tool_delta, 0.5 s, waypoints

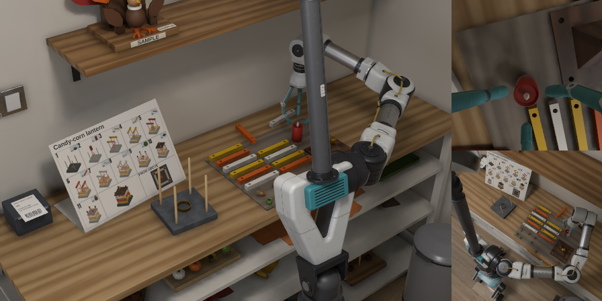R 263 1375 2199, 0 100 0, -12 0 -99, 55, tips 0 -34 200, 29 17 200, -30 17 200. Base. Camera 1482, 0 57 82, 100 0 0

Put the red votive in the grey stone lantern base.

R501500541500500500501t500500500i500500500m500500500 B500500500
